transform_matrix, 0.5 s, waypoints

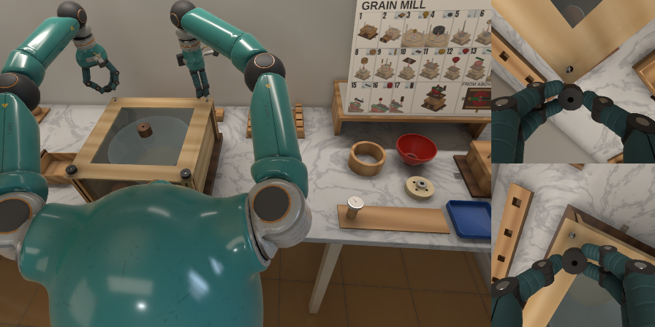R 565 -34 1095, -1 0 -100, -92 -39 1, 18, tips 0 -18 145, 12 17 147, -12 17 147. L 620 286 1093, 0 0 -100, -64 77 0, 18, tips 0 17 145, 12 -18 146, -12 -18 146. Base. Camera -261 -201 1667, 66 4 -75, -2 -100 -6
right matrix: 0.385 -0.923 -0.005 0.565 -0.923 -0.385 -0.001 -0.034 -0.001 0.005 -1.000 1.095; gripper: 0.018; thumb: 0.000 -0.018 0.145; index: 0.012 0.017 0.147; middle: -0.012 0.017 0.147
left matrix: -0.767 -0.642 -0.002 0.620 -0.642 0.767 0.001 0.286 0.001 0.002 -1.000 1.093; gripper: 0.018; thumb: 0.000 0.017 0.145; index: 0.012 -0.018 0.146; middle: -0.012 -0.018 0.146
base: 0.000 0.000 0.000

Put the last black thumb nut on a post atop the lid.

right gripper: 0.003; thumb: 0.000 -0.004 0.139; index: 0.012 0.005 0.143; middle: -0.012 0.007 0.143
left matrix: -0.766 -0.642 -0.002 0.612 -0.642 0.766 0.001 0.273 0.001 0.002 -1.000 1.090; gripper: 0.003; thumb: 0.000 0.006 0.141; index: 0.012 -0.009 0.143; middle: -0.012 -0.007 0.142
